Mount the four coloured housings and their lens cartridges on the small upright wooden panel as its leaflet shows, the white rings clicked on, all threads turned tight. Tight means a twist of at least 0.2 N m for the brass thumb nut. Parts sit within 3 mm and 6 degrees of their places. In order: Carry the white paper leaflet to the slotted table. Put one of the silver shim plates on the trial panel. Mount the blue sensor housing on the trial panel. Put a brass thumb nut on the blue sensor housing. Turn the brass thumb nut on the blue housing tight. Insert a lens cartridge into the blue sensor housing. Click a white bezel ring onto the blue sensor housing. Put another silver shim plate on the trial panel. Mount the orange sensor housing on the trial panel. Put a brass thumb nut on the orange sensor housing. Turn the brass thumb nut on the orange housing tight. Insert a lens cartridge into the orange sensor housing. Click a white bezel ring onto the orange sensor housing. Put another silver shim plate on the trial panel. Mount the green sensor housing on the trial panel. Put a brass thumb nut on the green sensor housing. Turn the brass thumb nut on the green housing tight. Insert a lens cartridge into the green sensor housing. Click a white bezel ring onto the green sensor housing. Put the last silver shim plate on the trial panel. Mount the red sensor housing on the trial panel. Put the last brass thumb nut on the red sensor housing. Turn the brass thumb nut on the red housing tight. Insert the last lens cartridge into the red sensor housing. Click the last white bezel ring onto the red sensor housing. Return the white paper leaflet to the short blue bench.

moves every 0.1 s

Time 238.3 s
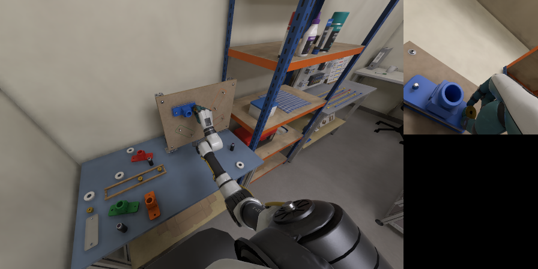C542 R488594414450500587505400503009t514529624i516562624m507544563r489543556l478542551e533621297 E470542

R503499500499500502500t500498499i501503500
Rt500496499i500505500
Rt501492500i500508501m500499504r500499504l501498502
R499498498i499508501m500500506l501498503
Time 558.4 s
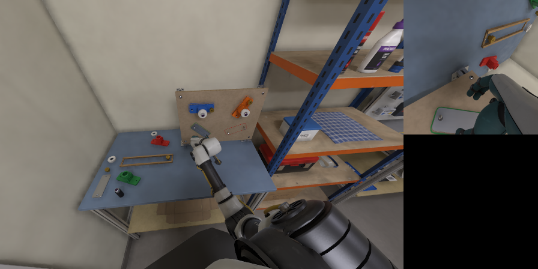C542 R497637398520532593413549502061t515509624i524584625m506586625r490540566l478539559e532627283 E470542

R493498495489513512500t500498500i500501500
R493498496489513512500i500501500m500499500
R492498497489513511500
R493498497490512511500
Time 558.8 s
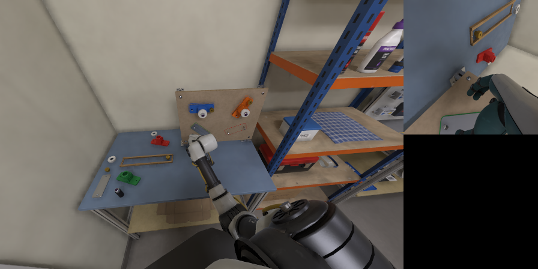C542 R495637397529549582407536511062t515508624i524585625m506585625r490540566l478539559e527626285 E470542

R492499497490512512500
R492499497489513512500
R492498497489513512500
R492499497489513511500
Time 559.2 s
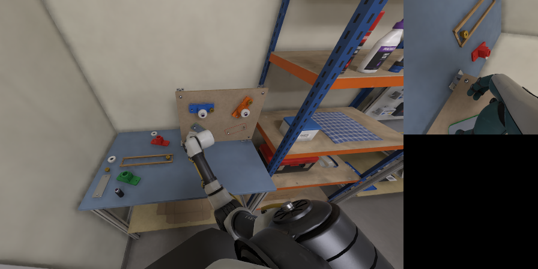C542 R492638395533565569405523523062t515508624i524585625m506585625r490540566l478539559e523624288 E470542

R493499497489513511500
R492499498489513512500
R493499498490513512500
R493500498490513512500
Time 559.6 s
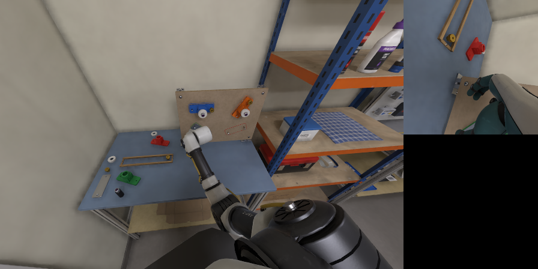C542 R489639394532579553408513537062t515508624i524585625m506585625r490540566l478539559e520622292 E470542

R493500498489512511500
R494500498489512511500
R494500499489513512500
R495501499489513512500
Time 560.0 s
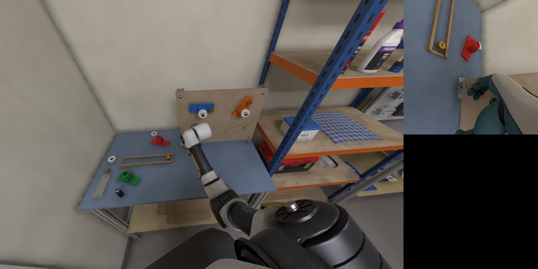C542 R487640393526590535414505551062t515508624i524585625m506585625r490540566l478539559e519620295 E470542

R495500499490513512500
R497500499492510509500
R498500498
hold
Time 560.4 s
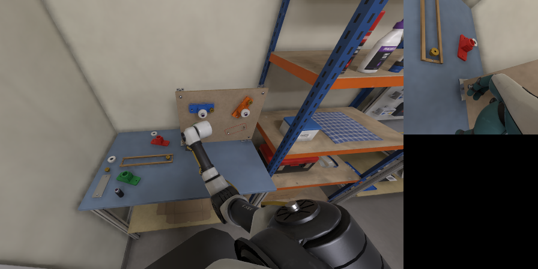C542 R486641393520595524420502560062t515508624i524585625m506585625r490540566l478539559e520619298 E470542

R499498498500500500500
hold
hold
B500500507
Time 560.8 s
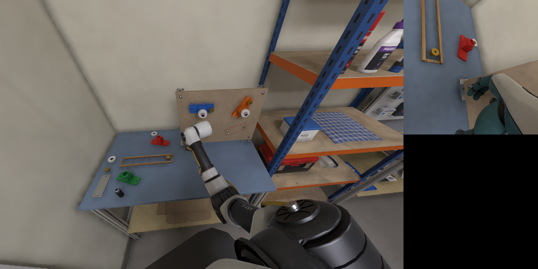C542 R485641393520595523420502560062t515508624i524585625m506585625r490540566l478539559e520619298 E470542

B500500519
B500500532
B500501544
B500501555
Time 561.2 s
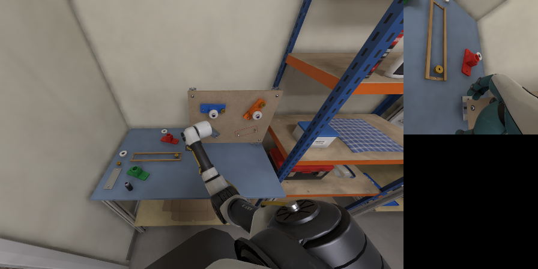C542 R485641393520595523420502560062t515508624i524585625m506585625r490540566l478539559e521619298 E470542

B500501564
B500500571
B500501576
B500501578
